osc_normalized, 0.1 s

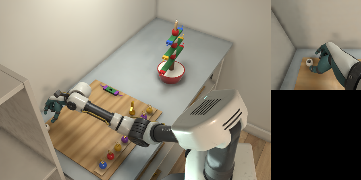R 713 -388 84, 38 49 -79, 78 -62 -1, 34, tips 15 13 124, 15 80 126, 6 44 74, -10 40 66, -21 39 59. Base. Camera 172 363 1074, 13 -70 -70, -98 -17 0

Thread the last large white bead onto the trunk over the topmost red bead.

[-0.003, 0.002, 0.001, 0.000, 0.000, 0.000, 0.30, 0.000, 0.000, 0.000, 0.000, 0.000, 0.000, 0.000, 0.000, 0.000, 0.000, 0.000, 0.000, 0.000, 0.000, 0.000, 0.000, 0.000, 0.000]
